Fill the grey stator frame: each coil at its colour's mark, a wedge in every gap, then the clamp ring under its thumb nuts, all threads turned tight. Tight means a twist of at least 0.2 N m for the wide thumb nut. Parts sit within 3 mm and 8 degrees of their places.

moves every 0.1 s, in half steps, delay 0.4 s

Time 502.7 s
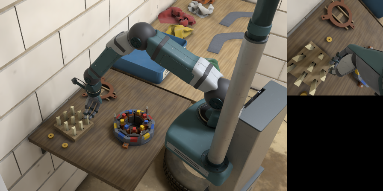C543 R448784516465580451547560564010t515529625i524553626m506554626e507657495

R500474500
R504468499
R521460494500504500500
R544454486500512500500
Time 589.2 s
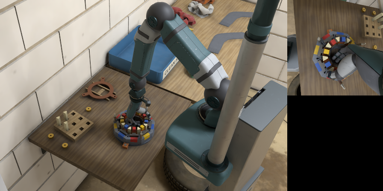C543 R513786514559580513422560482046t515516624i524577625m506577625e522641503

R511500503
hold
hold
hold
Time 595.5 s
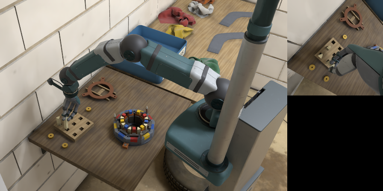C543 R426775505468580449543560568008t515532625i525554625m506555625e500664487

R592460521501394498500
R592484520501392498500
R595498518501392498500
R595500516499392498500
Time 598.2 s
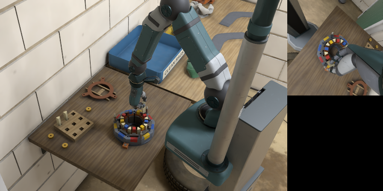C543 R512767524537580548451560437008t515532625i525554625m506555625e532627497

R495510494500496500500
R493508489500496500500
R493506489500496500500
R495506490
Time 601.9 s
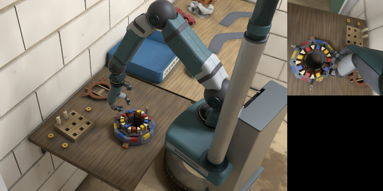C543 R488770522557581513421559484026t515526624i523568625m506567625e522635496

R398500507499614502500
R400504505499614502500
R401522503500614500500
R402538500500612500500
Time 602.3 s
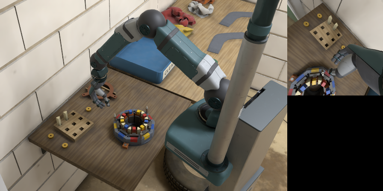C543 R465770522548580465435559547026t515526624i523568625m506567625e514645498

R401534497500612500500
R406516494500606500500
R428502497500582500500
R451500498502556501500
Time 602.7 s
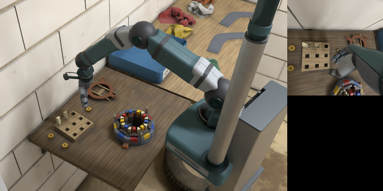C543 R442772522507580440490560579026t515526624i523568625m506567625e508657497

R475500499501528502500
hold
R500498500500502500500
hold
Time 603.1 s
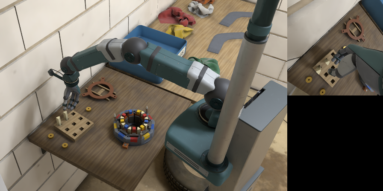C543 R423776521469580448542560568026t515526624i523568625m506567625e501672495

hold
R500508500500496500500
R501516498500494500500
R500526500
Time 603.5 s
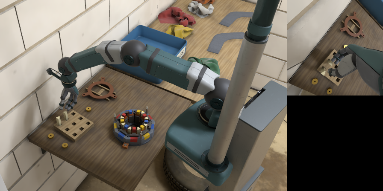C543 R421776521465580451547560564026t515526624i523568625m506567625e500674494

R500534500
R500530500
R502522501t500504500i500496500m500496500
R501510502
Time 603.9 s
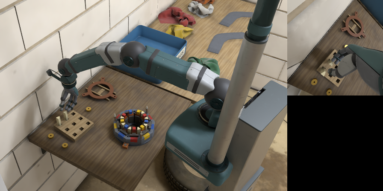C543 R421778521466580451546560565026t515526624i523568625m506567625e500676494

R503504505t500504500i500496500m500495500
Rt500504500i500496500m500495500
Ri500496500m500495500
Rt500504500i500496500m500495500
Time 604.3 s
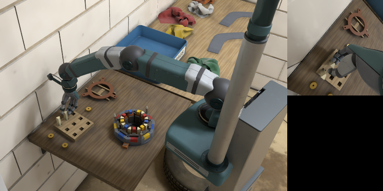C543 R421784521466580450546560566022t515528624i523566625m506565625e499681494

Rt500499500i500495500m500495500
Ri500495500m500495500
Ri500495500m500495500
Ri500494500m500494500
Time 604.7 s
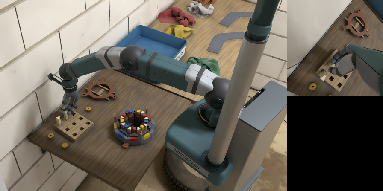C543 R421784521466580450546560566013t515532624i523561625m506559625e499681495

Ri500494500
Rt500504499i500498499m500498499
Rt500507498i499498498m500499498
hold
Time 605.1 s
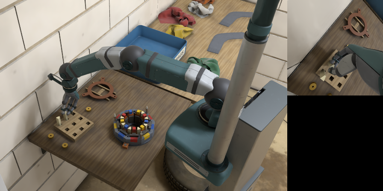C543 R421784521466580450546560566011t515529625i524557626m506555626e499681495

Rt500507499i499497499m500497499
hold
hold
hold
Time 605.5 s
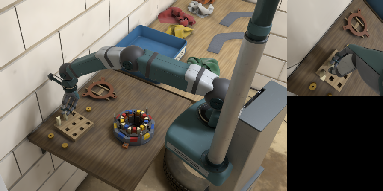C543 R421784521466580450546560566009t516530624i524555625m506553625e499681495

hold
R500492500
R500482500
R500472500
R502464501500498500500
R510460501500486500500
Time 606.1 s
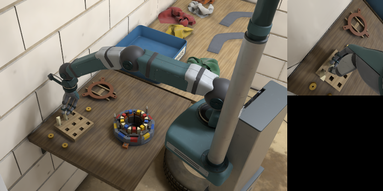C543 R421784521466580450546560566008t516531625i524555626m506553626e499681495

R522450504500470500500
R541426508500440500500
R558406509500412500500
R569412508500396500500
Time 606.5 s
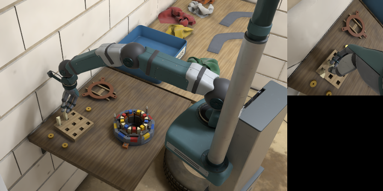C543 R421779521466580450545560566008t516531625i524555626m506553626e500676494

R571436507500390500500
R572468505501388498500
R570490502499386498500
R573498501499384498500
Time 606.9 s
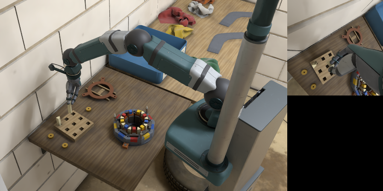C543 R430764522488580441515560578007t516531625i524555626m506552626e505661496

R575500500500384500500
R576500496500384500500
R579500495500384500500
R581500495501384498500
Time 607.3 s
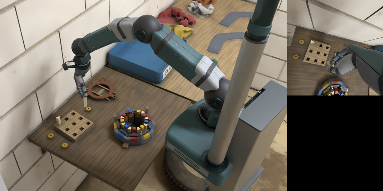C543 R447756524534580451454560566007t516531625i524555626m506552626e511649496

R585500494499384498500
R589498496499384498500
R589498497500386500500
R590502500500388500500
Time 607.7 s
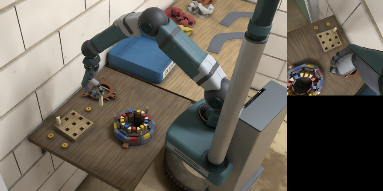C543 R464756525559580493420560509007t516531625i524555626m506552626e516641495

R592510501499392498500
R589526504499400498500
R580542505500410500500
R553542504500438500500
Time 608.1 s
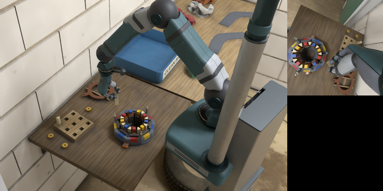C543 R482755526545580540440560447007t516531625i524555626m506552626e524631492

R529532500498466499500
R510520501
R502514501500496500500
R500512500500500500500
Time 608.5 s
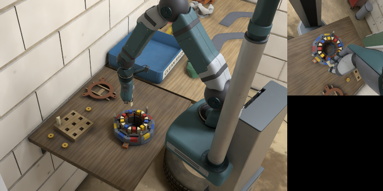C543 R499761527507580560490560421007t516531625i524555626m506552626e531625493

R500508500
R500504500
hold
hold
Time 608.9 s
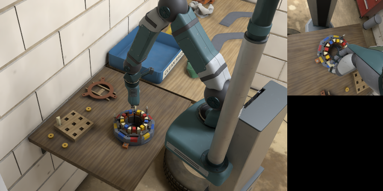C543 R502766527498580560503560420007t516531625i524555626m506552626e530627495

hold
hold
R501508498502496501500
R501516498501494502500
R501518496
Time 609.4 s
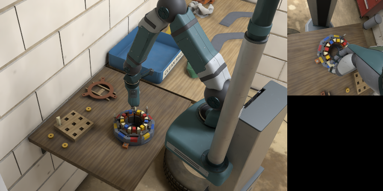C543 R502767527498580560503560420007t516531625i524555626m506552626e529628496

R502514494
R500510492500498500500
R499508489
R502506488500496500500
R501506490
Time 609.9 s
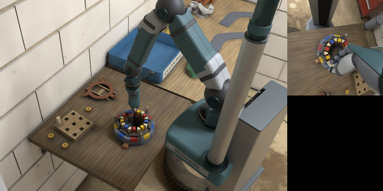C543 R502770527496579561504561421007t516531625i524555626m506552626e528630496

R500512494
R500518500
R501522504
R502522507500502500500
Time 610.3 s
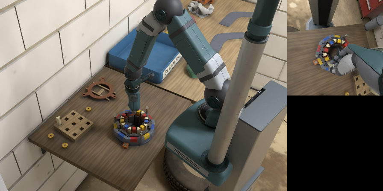C543 R502771525495579560506561421007t516531625i524555626m506552626e527630496

R503516505
hold
hold
hold
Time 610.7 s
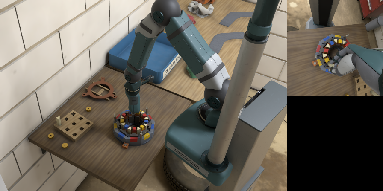C543 R502775524494579560506561421007t516532625i524555626m506552626e525633497

Ri499498499m500499499
Rt500501500i500503500m500505500
R500500500t500497500i501509500m500513500
Rt500495500i501509500m500513500
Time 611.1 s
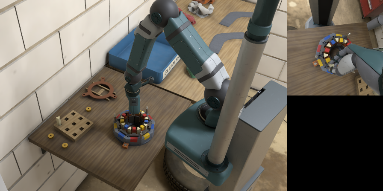C543 R503777525495579561506561421007t516532625i524555626m506552626e524635498

Ri500509500m500512500
Ri499508500
Ri499508500m500505500
Ri499508500m500501500
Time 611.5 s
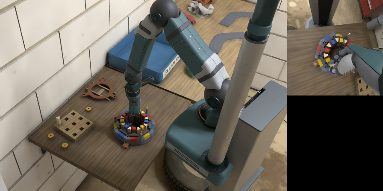C543 R503777525495579561506561421011t516532625i524559626m506557625e524635498

R501502498i500505500m500499500
R500498494500498500500i500499500m500498500
R500496492i501497501
hold
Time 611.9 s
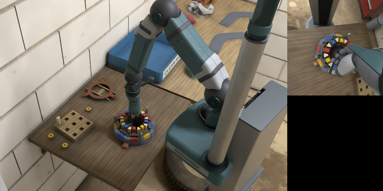C543 R503777525495579560506561421025t515527625i523565625m506569625e524634498

Ri500498500
R500500500
hold
R492486498500508500500
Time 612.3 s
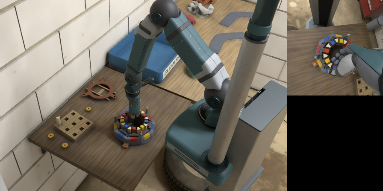C543 R503777524494579560506561421026t515527625i524569625m506567625e524634498

R476462497499524502500
R452456494499548502500
R428474491499574502500
R409492491499594502500
R404500494498604501500
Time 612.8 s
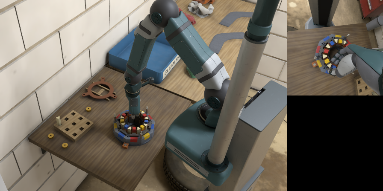C543 R502776524496580560505561421025t515527625i524567625m506567625e524633497

R406500494498608501500
R407500495499610502500
R409502498499612504500
R410502500499614504500
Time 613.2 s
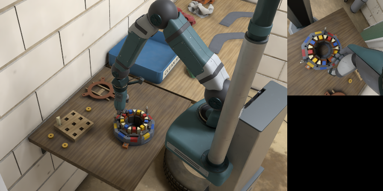C543 R489769522524580555466560428025t515527625i524567625m506567625e521634493

R412500501499614504500
R415500499499614504500
R419500499499614504500
R421500497497614503500
